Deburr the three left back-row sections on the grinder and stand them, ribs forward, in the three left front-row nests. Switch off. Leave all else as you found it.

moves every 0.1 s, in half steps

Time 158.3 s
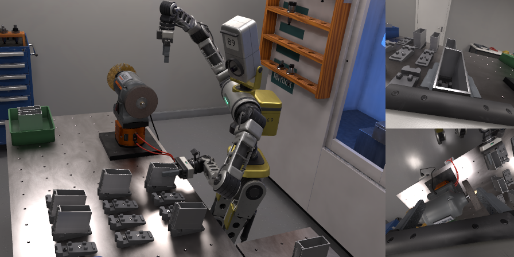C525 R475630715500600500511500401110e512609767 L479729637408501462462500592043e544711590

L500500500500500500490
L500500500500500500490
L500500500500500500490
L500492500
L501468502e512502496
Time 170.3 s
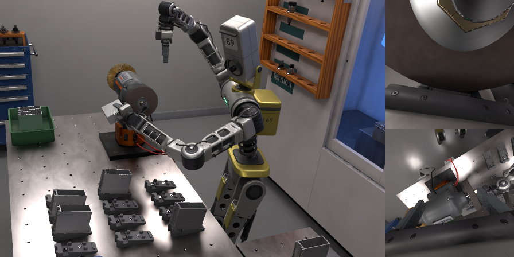C525 R474630715500600500511500401110e512609767 L424687696444507583535592516044e511691605

L514494509
L514492509
L514490509
L513490510
L513490510
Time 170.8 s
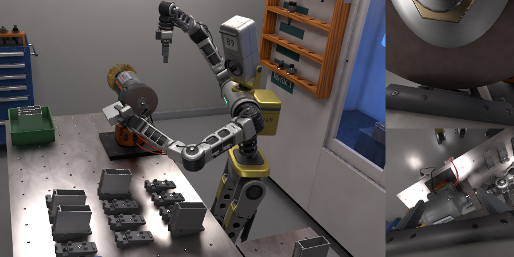C525 R474630715500600500511500401110e512609767 L425690697444507583536592516044e512692604

L513490510
L513488508
L514484505
L516482501
L516482498
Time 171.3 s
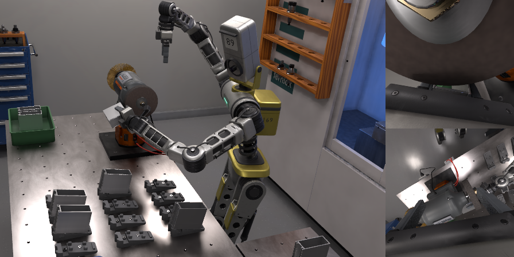C525 R474630715500600500511500401110e512609767 L426691696444508583536592516044e512693604

L518480497498500504500
L518480497
L518480497
L518480497498502504500
L519480496
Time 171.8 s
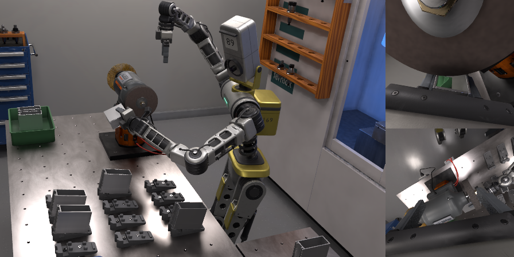C525 R474630715500600500511500401110e512609767 L428691692445508583536592516044e514694601

L519480496e504482485
L519480498
L519478498499502506500
hold
L515478506
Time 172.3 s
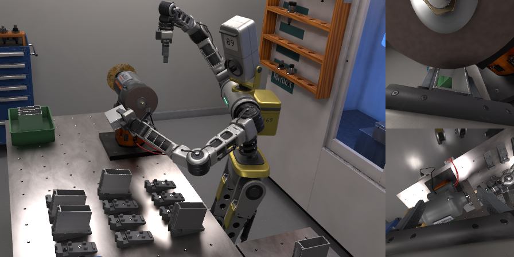C525 R474630715500600500511500401110e512609767 L429691689445508583536592515044e516693599

hold
hold
L518480504
L520480500
L520478497
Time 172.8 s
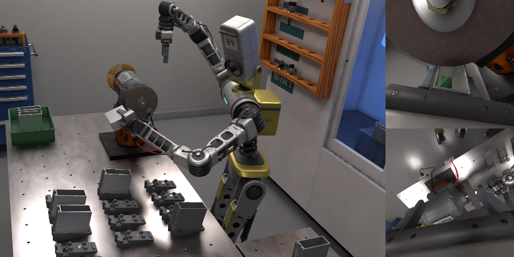C525 R474630715500600500511500401110e512609767 L430691688444508583536592515044e517693598

L520478497
L522478499501504504500
L522478499
L522476499
L522476499
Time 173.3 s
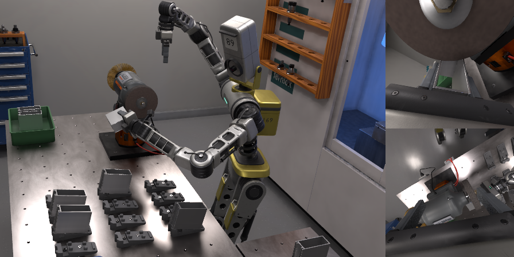C525 R474630715500600500511500401110e512609767 L431691684445509583536592515044e519694596

L522476499
L523476500
L523476500502506506500
L523478500
L523476500
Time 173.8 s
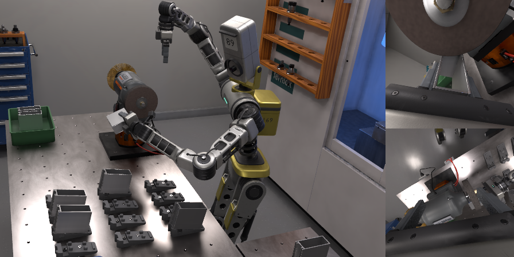C525 R474630715500600500511500401110e512609767 L433691681445509583536592514044e522694594

L521476502
L520476500
L520478500
L519480498
L519480498
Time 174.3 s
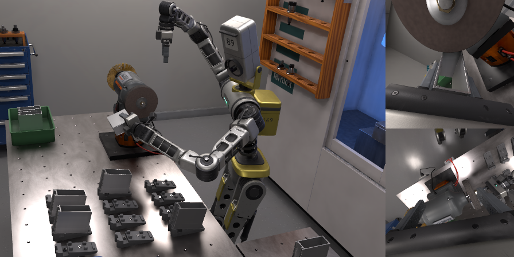C525 R474630715500600500511500401110e512609767 L434691678445509583536592514044e524694592

L517480500
L517482502
L516482501
L517482500
L517484500
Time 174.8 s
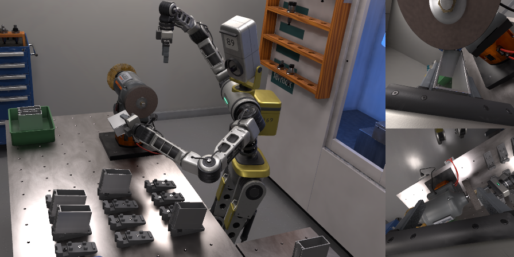C525 R474630715500600500511500401110e512609767 L435691675444509583536592514044e526695590

L516484501
L514484502
L514484502
L514484502
L512484503
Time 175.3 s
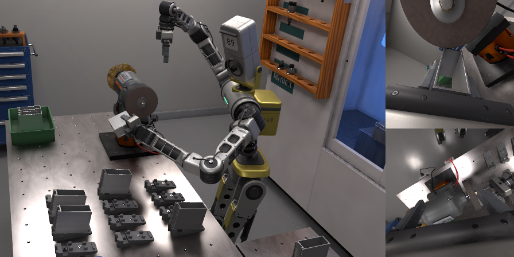C525 R474630715500600500511500401110e512609767 L436691673445509583536592514044e528695589

L512486503
L512486503
L512486503
L511486504
L511486504
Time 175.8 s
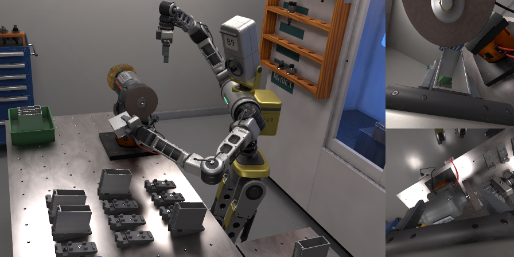C525 R474630715500600500511500401110e512609767 L437691672445509583535592514044e529696589

L511486504
L505492504
L496496501
L484502489
L475506476
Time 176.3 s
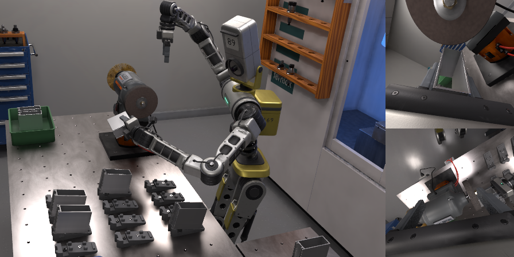C525 R475630715500600500511500401110e512609767 L435691671446507584534593515044e528698591

L480508480
L493502490
hold
L500496500
hold
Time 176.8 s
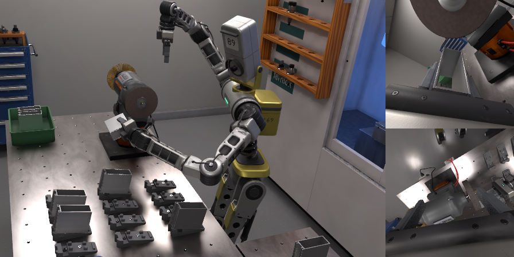C525 R475630715500600500511500401110e512609767 L433692668446507584534593515044e527699592

hold
hold
hold
hold
hold
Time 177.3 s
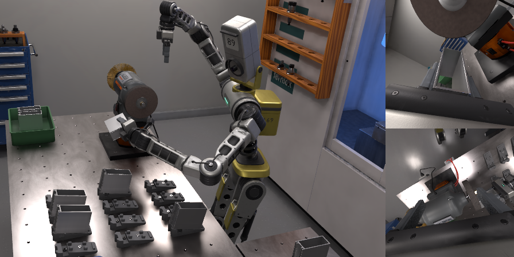C525 R475630715500600500511500401110e512609767 L433692668446507584534593515044e527699592

hold
hold
hold
hold
hold
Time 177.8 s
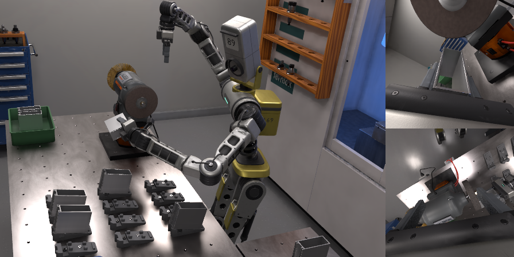C525 R475630715500600500511500401110e512609767 L433692668446507584534593515044e527699592

hold
hold
hold
hold
hold
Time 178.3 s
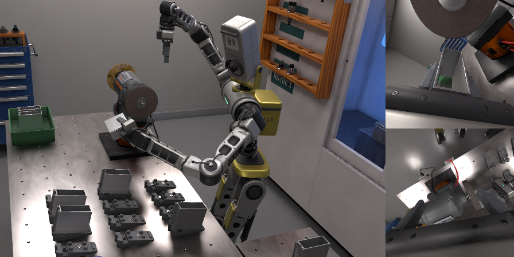C525 R475630715500600500511500401110e512609767 L433692668446507584534593515044e527699592

hold
hold
hold
hold
hold
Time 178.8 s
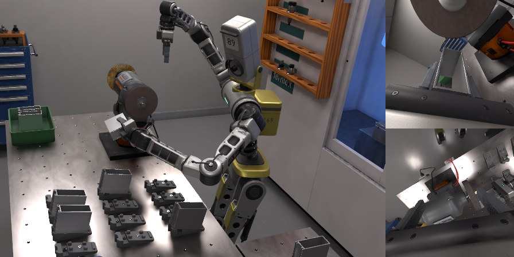C525 R475630715500600500511500401110e512609767 L433692668446507584534593515044e527699592

hold
hold
hold
hold
hold
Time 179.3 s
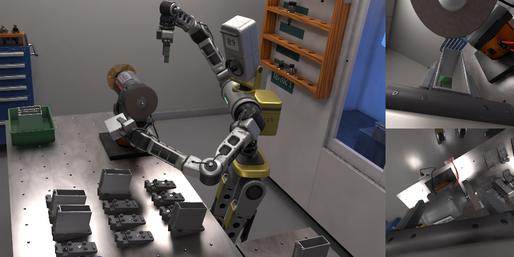C525 R475630715500600500511500401110e512609767 L433692668446507584534593515044e527699592

hold
hold
hold
hold
L499500498502500499500
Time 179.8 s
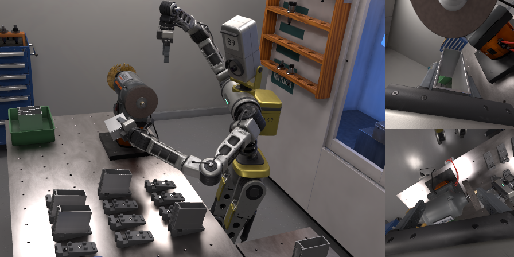C525 R475630715500600500511500401110e512609767 L433692668446507584534593515044e527699592

L492500496506494495500
L484500489511486492500
L476500485516480488500
L470500480518476484500
L469502478520474483500
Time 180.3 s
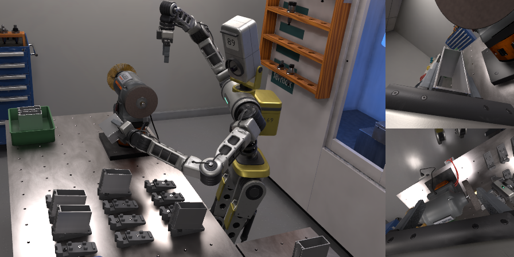C525 R475630715500600500511500401110e512609767 L427692664434503575541585532044e528699591

L469500478522472483500
L470502480521472482500
L470502480521472482500
L469504478521474482500
L470508477522474483500
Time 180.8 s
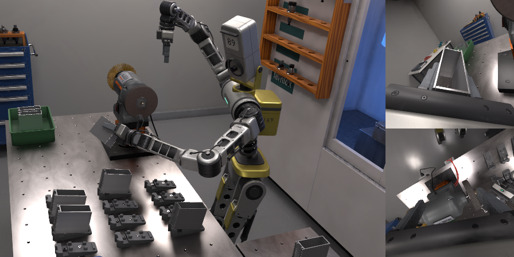C525 R475630715500600500511500401110e512609767 L418693659418503557543569559044e525688589

L470510477521472484500e477450502
L472516479521472484500
L473520480522472486500
L474524479523472488500
L476530481525474486500
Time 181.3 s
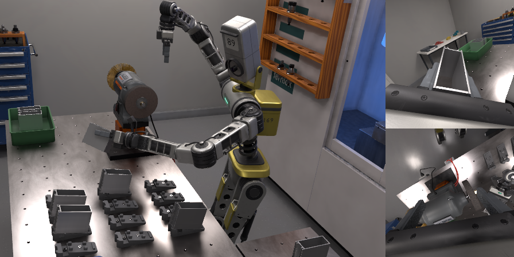C525 R475630715500600500511500401110e512609767 L412698654407505537534551579044e519681591

L477534482523474488500
L478538484524472489500
L478540484526472491500
L480542483526472491500
L480544483526472491500
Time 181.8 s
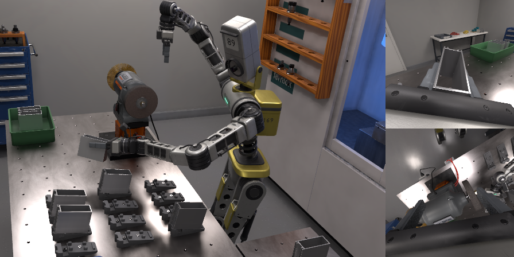C525 R475630715500600500511500401110e512609767 L405710649401510511514525596044e515687598

L481546484524472492500
L481544484524472492500
L481544484526474491500
L481548484524474492500
L487564490517480492500
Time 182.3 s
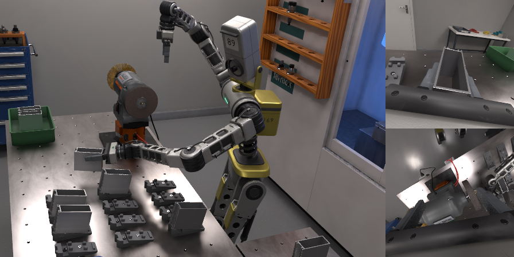C525 R475630715500600500511500401110e512609767 L399723644402518490490503599044e511695608

L494574495509488496500
L498562497504496499500
L500540500
L501518502
hold
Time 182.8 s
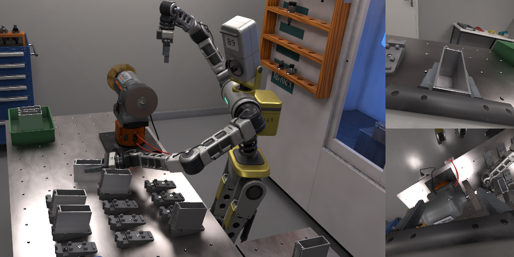C525 R475630715500600500511500401110e512609767 L399735644403519487487500599044e510702614

hold
hold
hold
hold
hold
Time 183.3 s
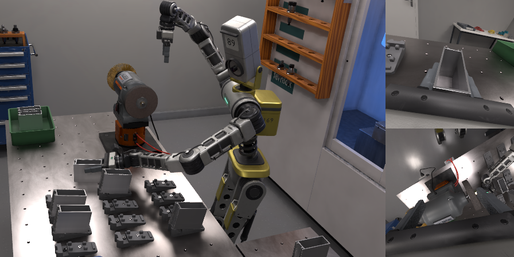C525 R475630715500600500511500401110e512609767 L399735644403519487487500599044e510702614

hold
hold
hold
hold
L500498500500500500516
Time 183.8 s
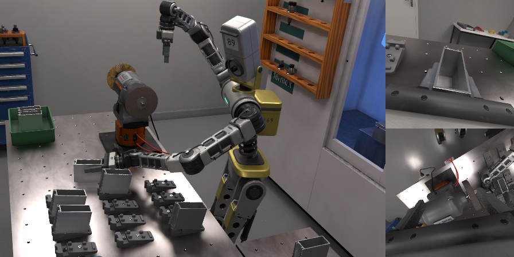C525 R475630715500600500511500401110e512609767 L399735644403520487487500599044e510702614

hold
hold
L501502502501500492500
L504502502504500482500
L508502501504500475500
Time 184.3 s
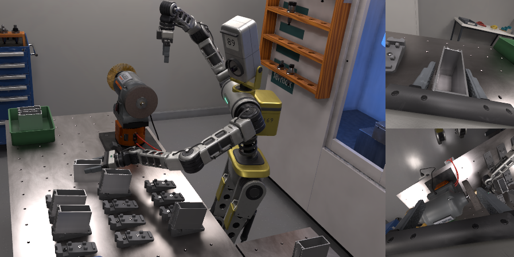C525 R475630715500600500511500401110e512609767 L399735644405528488487499599060e510700613

L513504500503500468500
L514504502505500464500
L514502502505500464500
L514502502505500464500
L514502502505500464500e484456502
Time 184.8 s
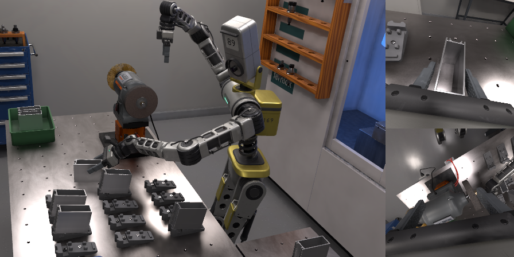C525 R475630715500600500511500401110e512609767 L403735644419557489487500599060e507690611

L515502504505500464500
L517502502505500464500
L517500502506500465500
L515500504506500465500
L512500503504500472500
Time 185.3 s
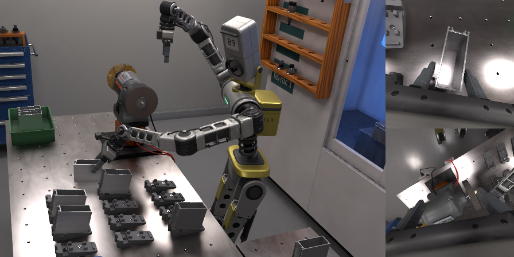C525 R475630715500600500511500401110e512609767 L407736645441580493487500599060e503682614

L510500503503500480500
hold
L502498499500500497500
hold
L500500500
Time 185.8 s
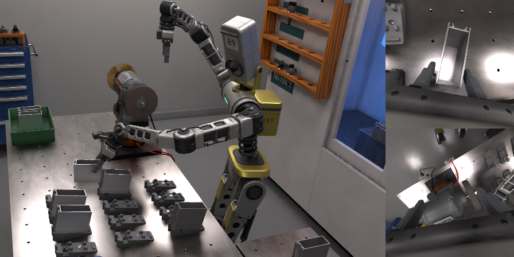C525 R475630715500600500511500401110e512609767 L408735645446584493487500599060e502681616

hold
hold
hold
hold
hold
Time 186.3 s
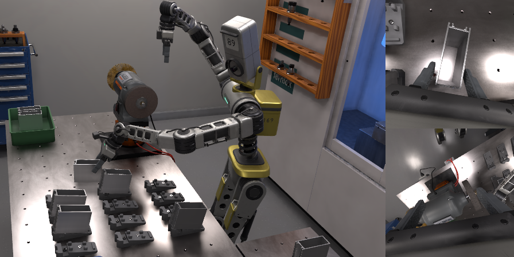C525 R475630715500600500511500401110e512609767 L408736645446584493487500599060e502681616

hold
hold
hold
L500500500500500500460
L500500500500500500460
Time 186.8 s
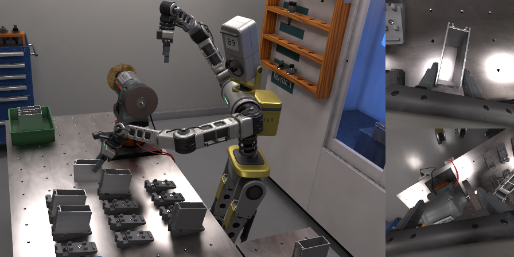C525 R475630715500600500511500401110e512609767 L408736646446584493487500599048e502681616

L500500500500500500460
L500500500500500500490
L500500500500500500490
L500500500500500500490
L500494500
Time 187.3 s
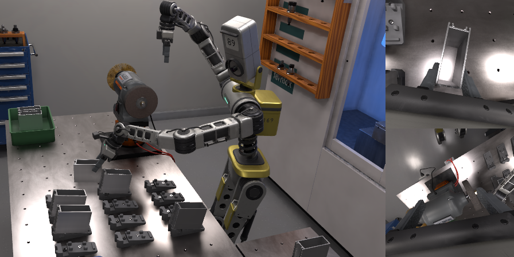C525 R475630715500600500511500401110e512609767 L408736646446584493487500599044e502681616

L500472500
L497446492
L492426473499496506500
L489430448499490508500
L483456425497486510500
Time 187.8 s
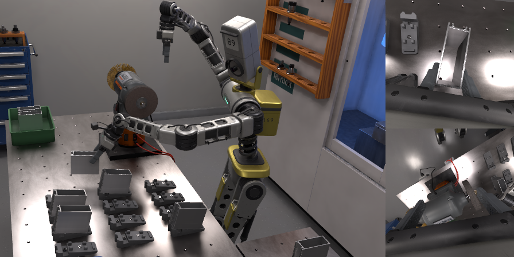C525 R475630715500600500511500401110e512609767 L407723640444582491484500599044e502676612

L479482406497482512500
L477494400496482515500
L477496397495480514500e510496483
L479496398495480514500
L476502408495482514500
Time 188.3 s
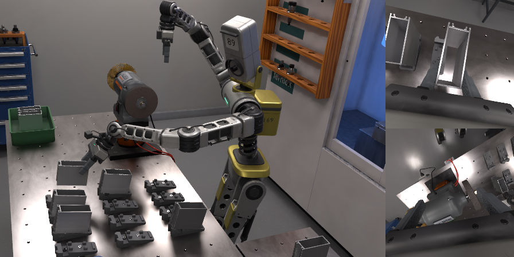C525 R475630715500600500511500401110e512609767 L400720611437574477465500594044e505675608

L474524432496488511500
L473540458498494507500
L481542482
L489536496
L496528501
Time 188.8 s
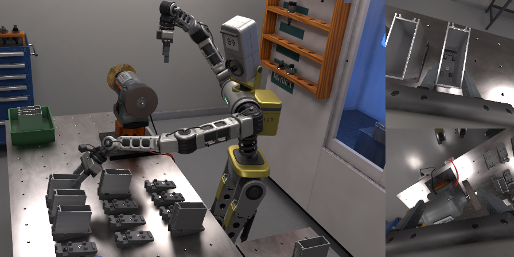C525 R475630715500600500511500401110e512609767 L395730603435571473461500592044e502680614

L498520501
hold
hold
hold
hold
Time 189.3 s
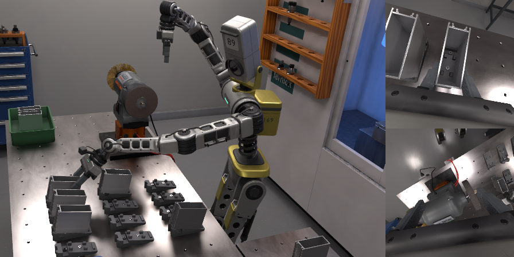C525 R475630715500600500511500401110e512609767 L395731603435571473461500592044e502681615

hold
hold
hold
hold
hold
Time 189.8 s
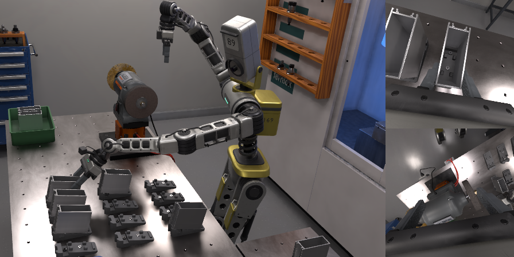C525 R475630715500600500511500401110e512609767 L395731603435571473461500592044e502681615

hold
hold
hold
hold
hold
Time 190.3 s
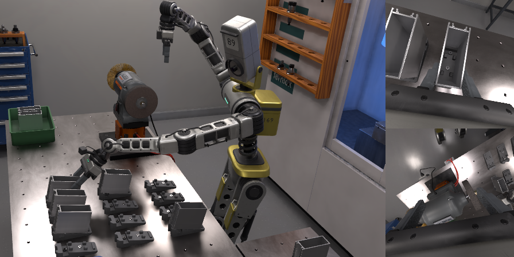C525 R475630715500600500511500401110e512609767 L395731603435571473461500592044e502681615

hold
hold
hold
hold
hold
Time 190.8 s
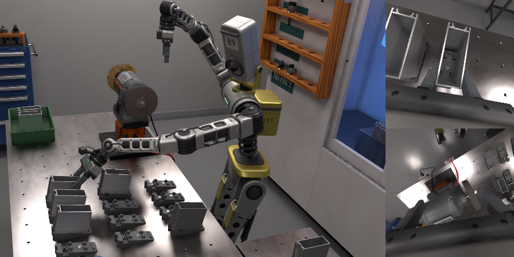C525 R475630715500600500511500401110e512609767 L395731603435571473461500592044e502681615

hold
hold
hold
hold
hold
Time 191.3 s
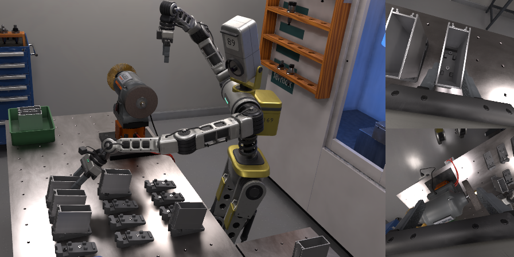C525 R475630715500600500511500401110e512609767 L395731603435571473461500592044e502681615

hold
hold
hold
L500502500500500500516
L500496500
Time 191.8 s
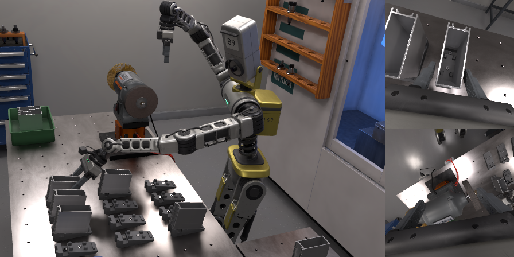C525 R475630715500600500511500401110e512609767 L395731603435571473461500592060e502681615

L510474503
L519446508501502502500
L528432517500506510500
L530432527500512520500
L528446531500518527500
